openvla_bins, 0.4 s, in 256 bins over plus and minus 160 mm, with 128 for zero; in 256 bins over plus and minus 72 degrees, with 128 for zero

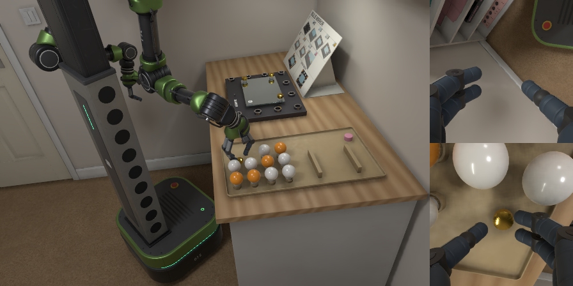R 89 40 1171, 12 79 61, -91 33 -25, 30, tips 0 -24 146, 12 23 147, -12 23 146. L -357 -247 1635, 41 54 74, -65 74 -19, 46, tips 0 32 145, 12 -31 147, -12 -30 147. Base. Camera 1594, -12 -79 -61

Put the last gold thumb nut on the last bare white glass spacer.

129 135 133 128 128 128 62 128 128 128 128 128 128 128 128 128 128 128 128 128 128 128 92 128 128 128 128 128 128 128 128 128 128 128 128
